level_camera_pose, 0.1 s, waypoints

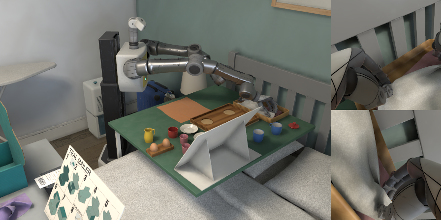R 633 954 1744, 45 83 -34, 76 -15 64, 16, tips 17 38 132, 24 69 135, 7 72 134, -11 70 131. L 546 929 1910, 24 92 -32, -94 13 -31, 0, tips 19 -52 131, 22 -65 136, 6 -58 134, -11 -56 132. Base. Camera 978, -1 47 88, 100 1 0
R658739686545583466576485564016t500500500i500500500m500500500r500500500 L637732728524592468406513469000t500500500i500500500m500500500r500500500 B500500500

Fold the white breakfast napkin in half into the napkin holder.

R659739687545583466575485564009t499504500i500496499m500497500r500497500 Lt503473484i499525489m500509495r500499500
